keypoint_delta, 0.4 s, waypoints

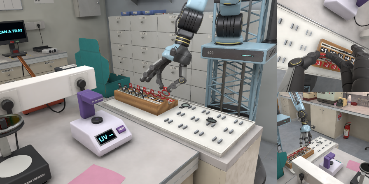R 100 304 871, -37 91 -16, -84 -26 47, 13, tips 0 -20 175, 30 97 176, 0 17 177, -30 96 176. Camera 430, -2 35 94, 100 5 0

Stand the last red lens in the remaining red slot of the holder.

R515507519469483486493490477t500507497i500500500m500490496r500500500
